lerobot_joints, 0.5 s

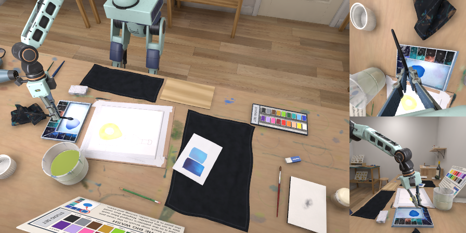R joints 1 59 -13 61 28 48 38, 748 -47 95, 28 13 -95, -83 -47 -31, 8. Torso joints 327. Base. Camera 1142 615 936, -52 -17 -84, -28 96 -2
{"j1.pos": 0.9, "j2.pos": 58.9, "j3.pos": -13.3, "j4.pos": 61.1, "j5.pos": 28.3, "j6.pos": 48.5, "j7.pos": 37.5, "grip.pos": 6, "t1.pos": 327.0, "forward.pos": 0.0, "left.pos": 0.0, "turn_left.pos": 0.0}

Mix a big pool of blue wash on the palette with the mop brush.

{"j1.pos": 5.6, "j2.pos": 66.9, "j3.pos": -13.6, "j4.pos": 47.1, "j5.pos": 32.4, "j6.pos": 64.4, "j7.pos": 53.0, "grip.pos": 0, "t1.pos": 327.0, "forward.pos": 0.0, "left.pos": -0.1, "turn_left.pos": 0.0}
